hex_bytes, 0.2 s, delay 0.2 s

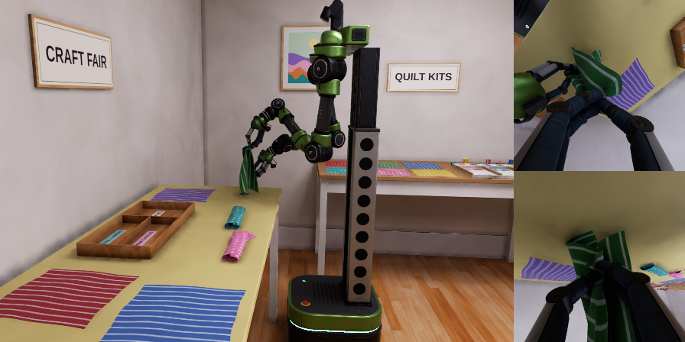R -10 422 2189, -52 71 -47, 66 -1 -75, 0, tips 0 -6 147, 12 5 148, -12 7 148. L -29 261 2146, -37 93 2, -78 -30 -56, 0, tips 0 4 145, 12 -6 147, -12 -5 146. Base. Camera 1326, 0 18 98, 100 -1 0

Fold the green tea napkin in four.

7A879D77983C895714FED80080080080080080080080080084C85C8078097F48B4FEE800800800800800800800800800800800800
